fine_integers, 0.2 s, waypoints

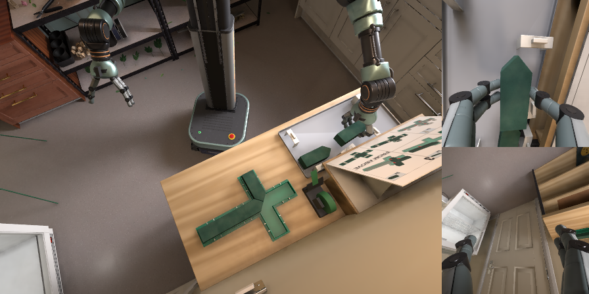R 409 -272 246, 60 0 -80, -12 99 -8, 126, tips 0 -75 146, 12 74 147, -12 74 147. L 325 657 92, 7 16 -98, 74 66 16, 42, tips 0 29 145, 12 -30 146, -12 -30 147. Base. Camera 792 263 943, -35 -13 -93, -17 98 -7
40863,-27159,24593,-1816,24927,-539,12610,0,-7491,14558,1151,7365,14673,-1151,7365,14673,32539,65667,9180,12744,28555,2750,4153,0,2898,14451,1151,-2954,14646,-1151,-2977,14650,0,0,0

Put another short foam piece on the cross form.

40863,-27159,24593,-1709,25016,-574,12610,0,-7487,14560,1152,7360,14675,-1151,7360,14675,32709,64682,14180,9963,29836,2617,2708,0,473,13580,1151,-844,14059,-1151,-867,14049,-19,9,-6
